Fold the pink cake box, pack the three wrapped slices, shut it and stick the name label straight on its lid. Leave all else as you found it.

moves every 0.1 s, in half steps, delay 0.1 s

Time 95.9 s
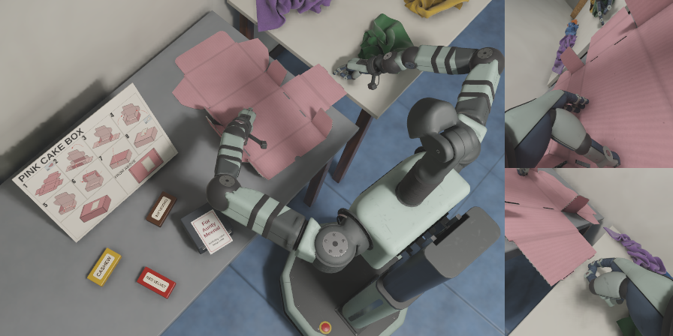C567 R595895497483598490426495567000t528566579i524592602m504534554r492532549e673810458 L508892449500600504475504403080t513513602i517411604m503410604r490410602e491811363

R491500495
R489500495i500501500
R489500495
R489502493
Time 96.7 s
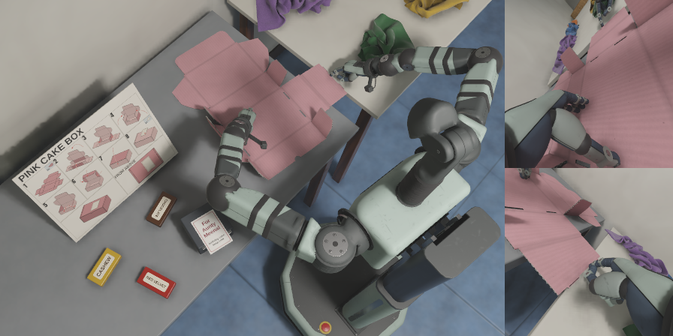C567 R592895495483598490427494568000t528566579i522593602m504534554r492532549e672810459 L508892449500600505475505403080t513513602i517411604m503410605r490410602e491811363

R502502504i502498501 Lm500514503
Ri502499500
hold
Ri500499500
Ri500498501
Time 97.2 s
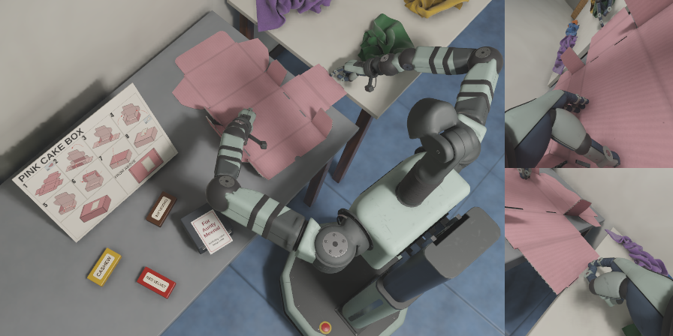C567 R593895496483598490426494567000t528566579i525594602m504534554r492532549e672810459 L508892449500600505475505403080t513513602i517411604m503410605r490410602e491811363

Ri499497501
R496500499
R496500497
R493500495i499497501
R491500495
R491500495
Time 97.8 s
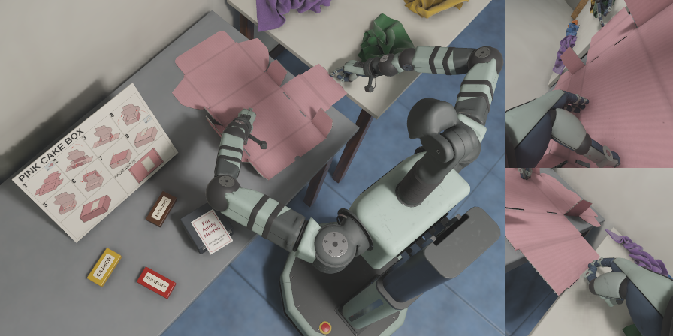C567 R593894495483598490426494567000t528566579i524592602m504534554r492532549e672810459 L508892449500600505475505403080t513513602i517411604m503410605r490410602e491811363

R492502497
hold
R496502499
hold
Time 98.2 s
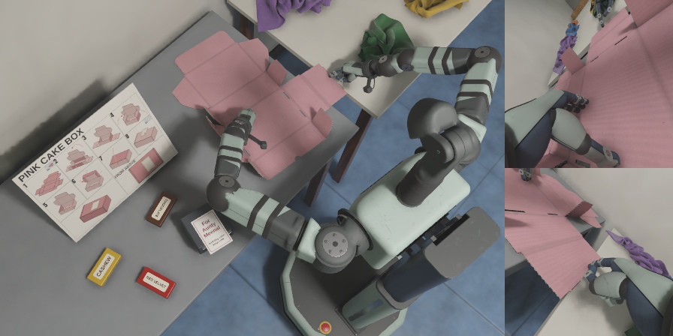C567 R592894495483598490426494567000t528566579i524591602m504534554r492532549e671810459 L508892449500600505475505403080t513513602i517411604m503410605r490410602e491811363

Ri501500500
Lm499513502
hold
hold
hold
hold
Ri500501500 Lm500513502
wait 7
Ri500499500
hold
hold
hold
Lm500513501
hold
hold
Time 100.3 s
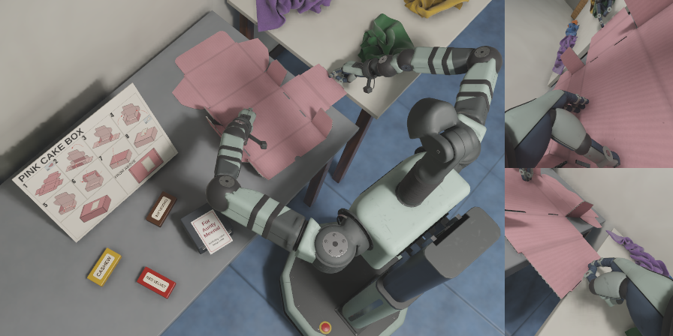C567 R592894495483598490426494567000t528566579i524592602m504534554r492532549e671810459 L508892449500600505474505403080t513513602i517411604m503410605r490410602e491811363

hold
Lm500513502
hold
Lm500514503
hold
hold
Ri499500500
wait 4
Ri501500500
hold
hold
Lm501514503
hold
hold
Ri499500501 Lm500514503
hold
hold
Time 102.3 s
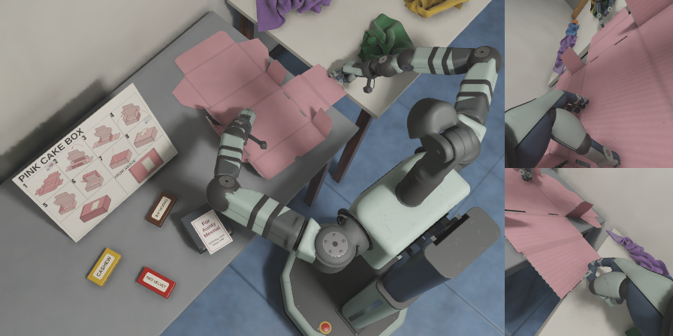C567 R592894495483598490426494567000t528566579i524593602m504534554r492532549e671810459 L508892449500600505475505403080t514513602i517411604m504410605r490410602e491811363

Ri500501500
R498500502i500499500 L500546482
R500498504i500500499
R505496505
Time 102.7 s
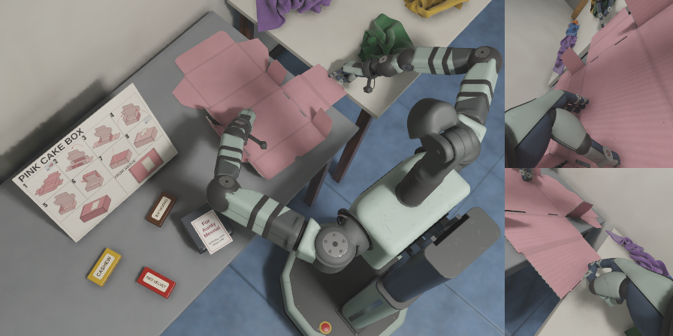C567 R592894495483598490426494567000t528566579i524592603m504534554r492532549e671809459 L508892449500600505475505403080t513513602i517411604m504410606r490410602e491811363

R511498511
R514500514
R514502512 Lm500513502
R509502509
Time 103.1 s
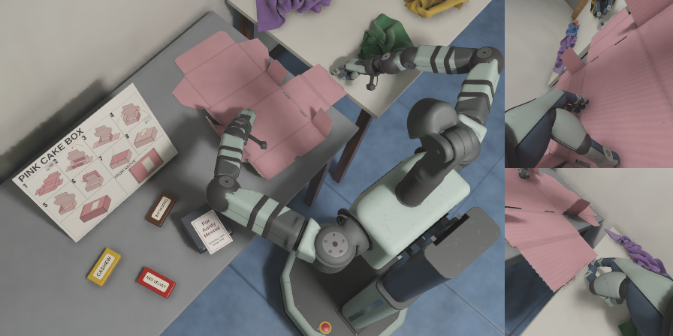C567 R595894497483598490426495567000t528566579i524593602m504534554r492532549e673809458 L508892449500600505475505403080t513513602i517411604m504410606r490410602e491811363

hold
hold
hold
R498502500
R498506500 Lm500513501
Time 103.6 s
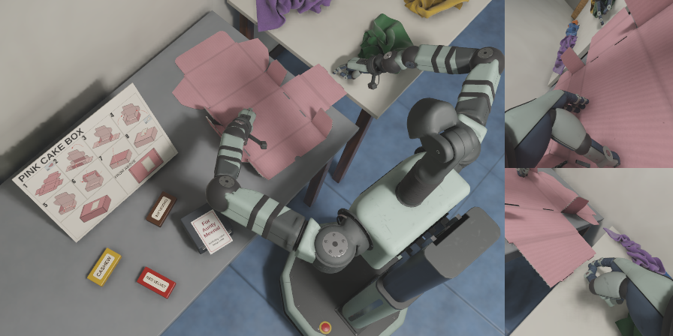C567 R596894498483598490426495567000t528566579i524593602m504534554r492532549e673809458 L508892449500600505475505403080t513513602i517411604m503410606r490410602e491811363

R498508500
R498510500
R498510498 Lm500513502
R498512498
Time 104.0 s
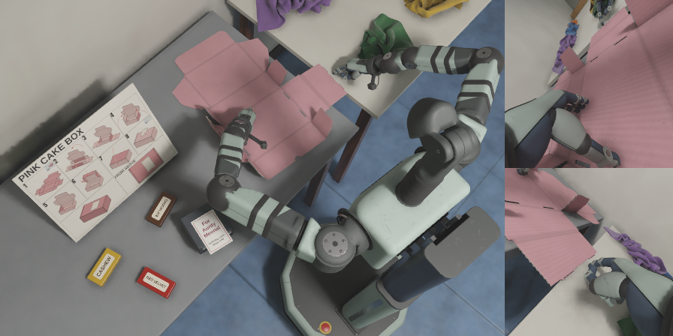C567 R596895498483598490426494567000t528566579i524593601m504534554r492532549e673810458 L508892449500600505475505403080t513513602i517411604m503410605r490410602e491811363

R498500498i500499501
hold
Ri500497501
Ri500498501
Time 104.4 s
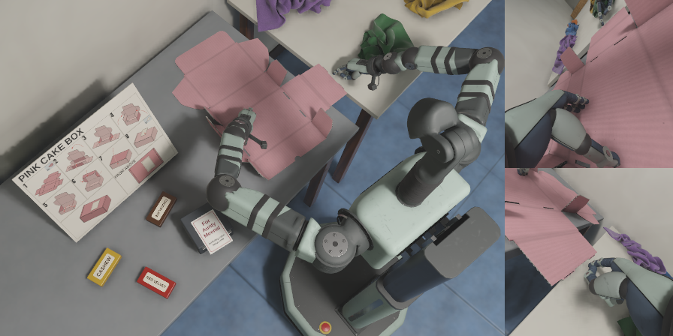C567 R596895498483598490426494567000t528566579i524593602m504534554r492532549e673810458 L508892449500600505475505403080t513513602i517411604m503410605r490410602e491811363

R498500500 Lm500513503
hold
R498500498i500499500
R494500497i500498500
R491500495
R491500495
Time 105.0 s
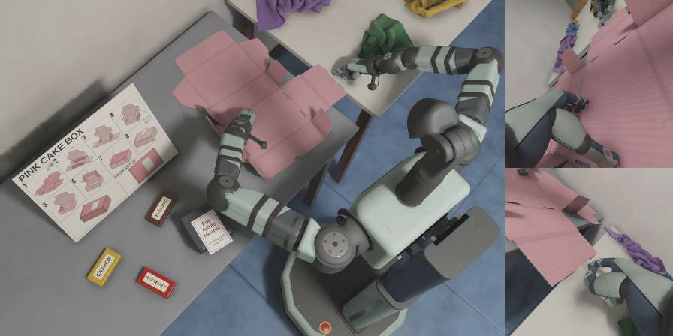C567 R595895497483598490426494567000t528566579i524592602m504534554r492532549e673810458 L508892449500600505475505403080t513513602i517411604m503410605r490410602e491811363

R491502495
R491502495
R491502495
R489500495
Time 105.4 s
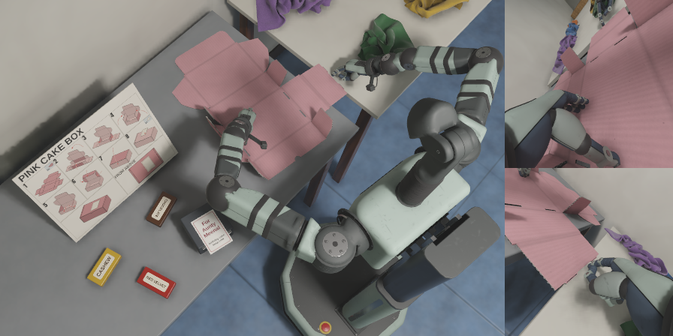C567 R594895496483598490426494567000t528566579i524591602m504534554r492532549e672810459 L508892449500600505475505403080t513513602i517411604m503410605r490410602e491811363

R489500493
R498500500
hold
Ri502501500
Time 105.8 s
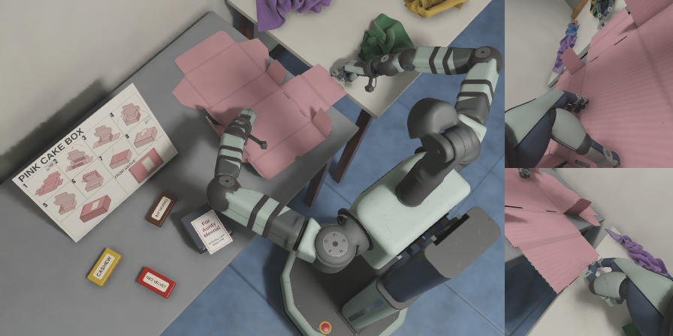C567 R594895496483598490426494568000t528566579i524591602m504534554r492532549e672809459 L508892449500600505475505403080t513513602i517411604m503410605r490410602e491811363

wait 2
Ri501502500
hold
R496502499i501502499
R491502495i501500500
R489500493
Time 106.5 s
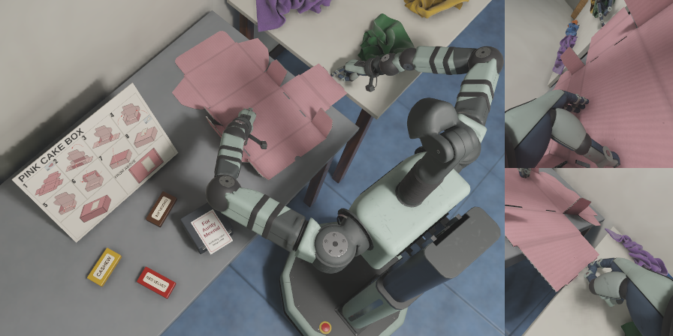C567 R594895496483598490426494568000t528566579i524592602m504534554r492532549e672810459 L508892449500600505475505403080t513513602i517411604m503410605r490410602e491811363

R491498495i502502499 Lm501513502
R492494497
R492486497
R491478495 Lm501513503
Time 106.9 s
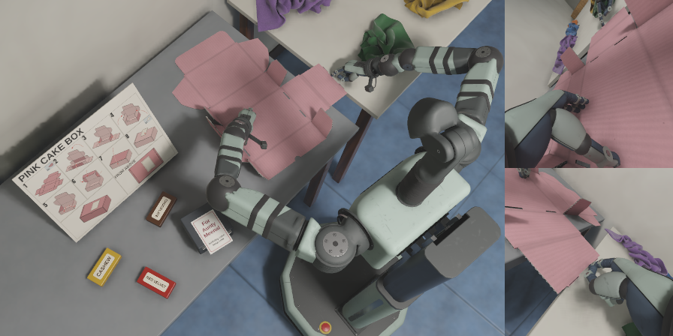C567 R593894496483598490427495568000t528566579i522592602m504534554r492532549e672809459 L508892449500600505475505403080t513513602i517411604m503411605r490410602e491811363

R489472493
R487470492i505502499
R483466492i505501499
R481466490500496500500
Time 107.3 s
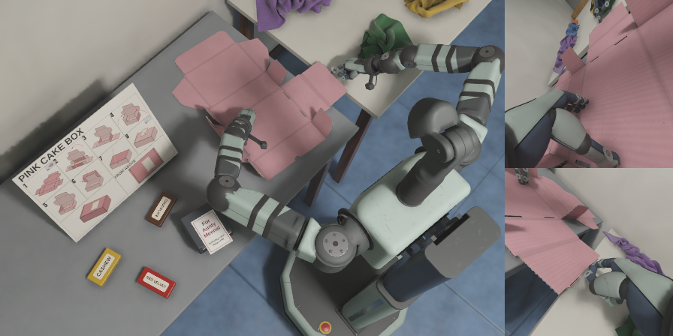C567 R592888495483598490427495568000t528566579i521592602m504534554r492532549e673807458 L508892449500600505475505403080t513513602i517411604m504410605r490410602e491811363

R478466487i506502499
R478468485i506502499 Lm500512502
R476474485i507502499
R476478485
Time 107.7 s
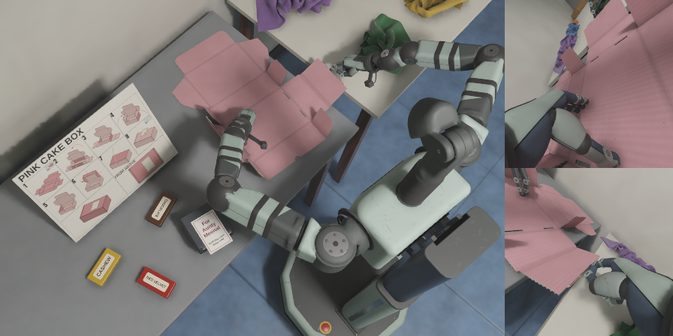C567 R590882493483598490427494568000t528566579i522593602m504534554r492532549e674804458 L508892449500600505475505403080t513513602i517411604m504410605r490410602e491811363

R478484487i507501499
R487490492i507501499
R505494507i501499500
R523506519i497499501
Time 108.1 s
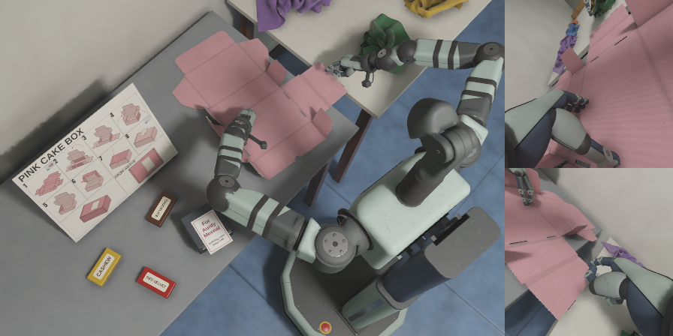C567 R587878491483598490426494567000t528566579i529594601m504534554r492532549e673803458 L508892449501600505475505403080t513513602i517411604m504410605r490410602e491811363

R538540529i495499501
R540570531
R525578521
R507568507
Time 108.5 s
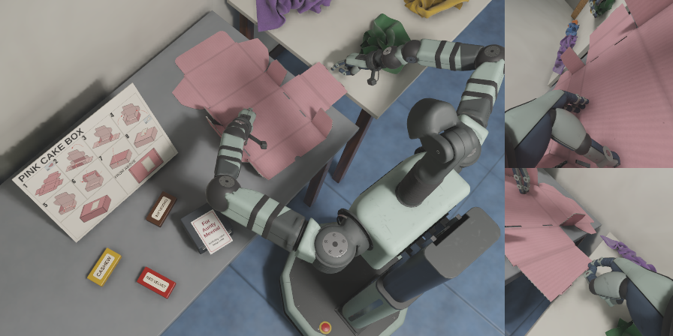C567 R594888497483598489426495567000t528566579i524593602m504534554r492532549e674807458 L508892449500600505475505403080t513513602i517411604m503410605r490410602e491811363

R494538497
R489512491
R485500492
R485498492
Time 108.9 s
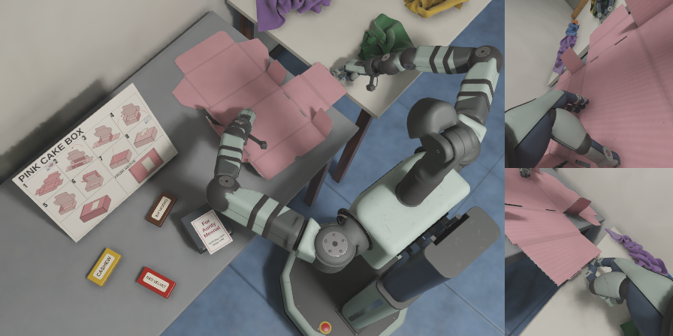C567 R594895496483598490426494567000t528566579i524593602m504534554r492532549e671809459 L508892449500600505475505403080t513513602i517411604m504410605r490410602e491811363

R487490494 Lm500512502
R487480492
R485472490
R482468488500496500500i503500500e508496497
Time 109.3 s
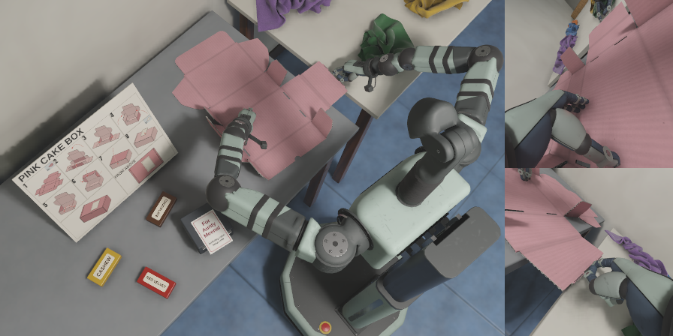C567 R592892495483598490427494568000t528566579i522592602m504534554r492532549e672807459 L508892449500600505475505403080t513513602i517411604m503410605r490410602e491811363

R480462484504490500500
R479454480506484501500
R477446477508482501500i504500500
R474446473508480499500i504499500
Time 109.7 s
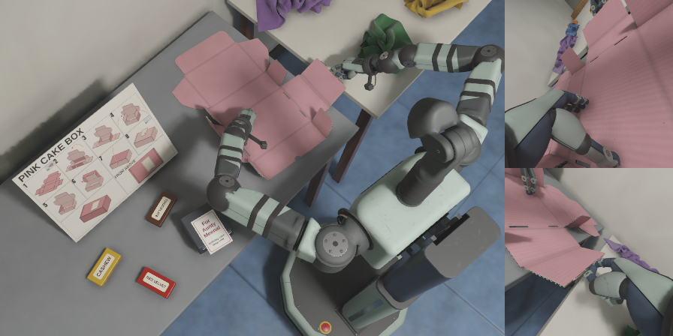C567 R589883492482598492422491562000t528566579i522593602m504534554r492532549e674805457 L508892449500600505475505403080t513513602i517411604m503410605r490410602e491811363

R468446474508480499500i504499500
R466450472508482501500
R462456469508482501500
R457464465508482501500
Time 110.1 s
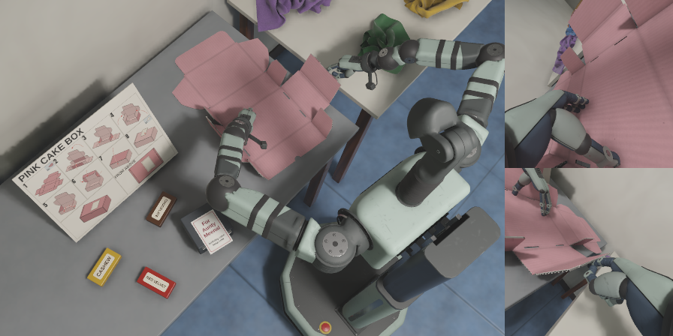C567 R583873486483598496415487551000t528566579i526592602m504534554r492532549e674802457 L508892449500600505475505403080t513513602i517411604m503410605r490410602e491811363

R453478464508482501500
R455494463508482501500i500501500
R458508467508482501500
R462518469508484501500i500501500
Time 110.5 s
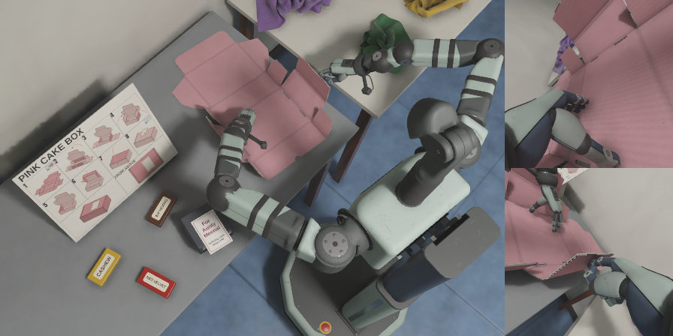C567 R574869479482598500409483539000t528566579i525592602m504534554r492532549e669800460 L508892449500600505475505403080t513513602i517411604m503410605r490410602e491811363

R464526472508484501500i500501500
R466532474508482501500
R469540476508482501500e471524514
R469542478506486501500i500501500
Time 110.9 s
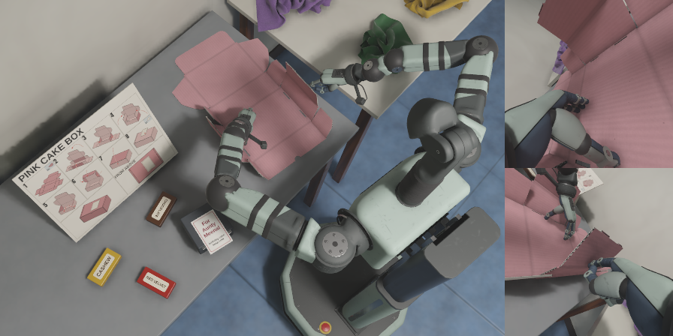C567 R567874473481598503406481526000t528566579i524593602m504534554r492532549e663802462 L508892449500600505475505403080t513513602i517411604m503410605r490410602e491811363

R471542479504492500500i499498501
R473540481
R476534485
R480530488
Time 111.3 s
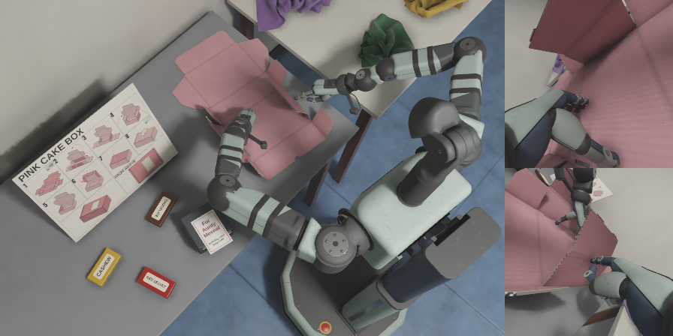C567 R561880468478597505405477520000t528566579i528604597m504534554r492532549e657806464 L508892449500600505475505403080t513512602i517411604m503410605r490410602e491810363

R485526492i495487506
R491522495i494484507
R491506495
R498494500
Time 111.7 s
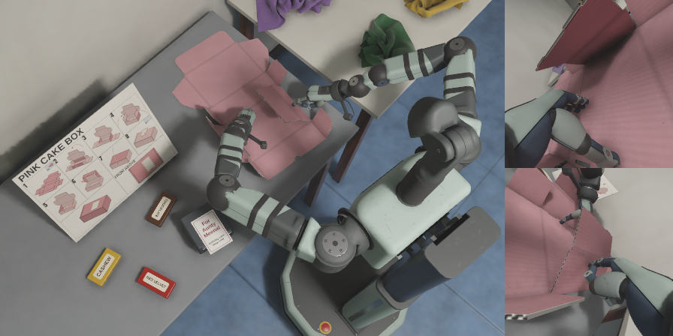C567 R558884466479598505404479521000t528566579i523590603m504534554r492532549e653807465 L508892449500600505475505403080t513513602i517411604m503410605r490410602e491810363

R509470509i500497501
R518446514i501498500
R518432516i502501499
R516428514i502503499
